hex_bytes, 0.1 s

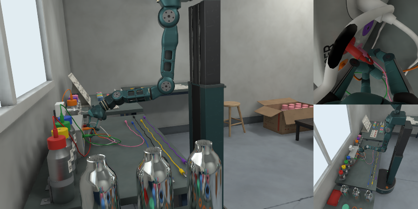R -369 400 1268, -38 88 -27, 89 43 15, 20, tips 0 30 106, 14 8 154, -8 5 153. Base. Camera 447, -1 20 98, 100 5 0

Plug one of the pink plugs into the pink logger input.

800800800800800800F7380080180C800800800800800800800800800
